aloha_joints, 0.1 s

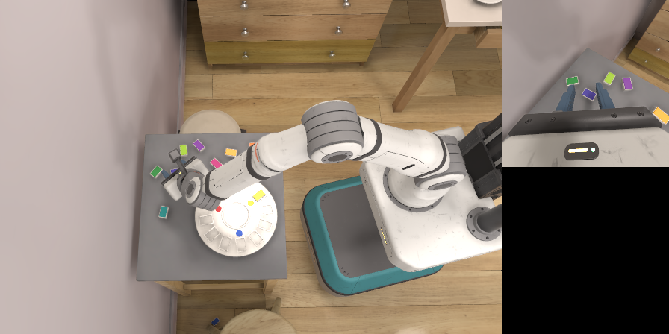R joints 6 42 101 102 -36 122, 680 -192 868, 33 -62 -71, -88 -47 0, 40. Torso joints 455. Base. Camera 570 260 2072, -7 -32 -95, -97 24 0
[0.099, 0.727, 1.761, 1.780, -0.634, 2.128, 0.36, 0.455, 0.000, 0.000, 0.000]

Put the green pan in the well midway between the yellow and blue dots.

[0.141, 0.786, 1.662, 1.741, -0.541, 2.021, 0.36, 0.455, 0.000, 0.000, 0.000]
